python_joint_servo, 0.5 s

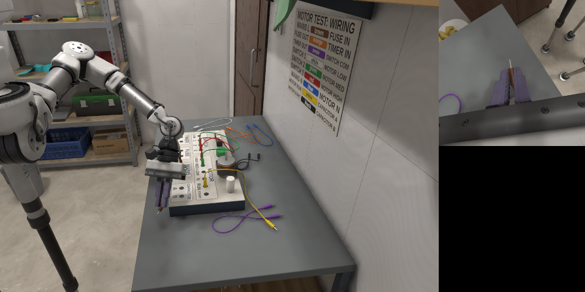R joints -87 106 116 125 -135 -57 -81, 523 66 85, -20 -59 -78, -95 32 0, 9. Torso joints 674. Base. Camera 622 -580 636, 10 86 -50, 99 -12 -1
arm.servo_j([-1.514, 1.852, 2.017, 2.181, -2.357, -1.002, -1.419])
arm.gripper.move(0.009)
torso.move(0.674)
base.move(0.000, 0.000, 0.000)

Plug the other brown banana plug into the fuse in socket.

arm.servo_j([-1.659, 1.840, 1.608, 2.215, -2.465, -1.296, -1.606])
arm.gripper.move(0.000)
